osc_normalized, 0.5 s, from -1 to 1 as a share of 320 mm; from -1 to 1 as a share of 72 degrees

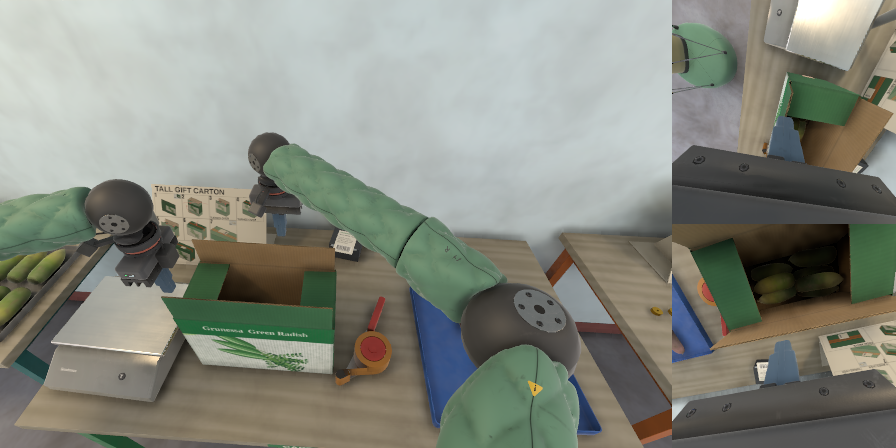R 917 -133 396, 0 0 -100, 0 100 0, 0. L 737 67 395, 0 0 -100, 100 1 0, 0. Base. Camera 384 -285 915, 74 2 -68, 5 -100 2

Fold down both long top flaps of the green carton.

[0.011, -0.005, -0.074, 0.000, 0.000, 0.000, 0.32, 0.005, -0.005, -0.074, 0.000, 0.001, -0.007, 0.99, 0.000, 0.000, 0.000]
